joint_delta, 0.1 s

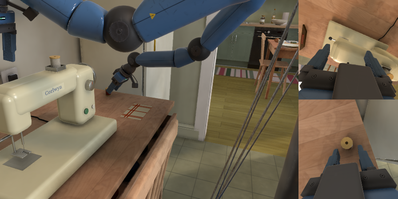R joints 8 31 51 0 -44 0, 738 -302 40, 61 -8 -79, -13 -99 0, 50. L joints 11 55 65 0 -111 0, 718 345 328, 17 3 -98, 20 -98 0, 94. Torso joints 688. Camera 165 770 470, 30 -88 -37, -94 -33 3

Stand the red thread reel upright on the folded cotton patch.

R500559387500554500500 L500500501500499500500
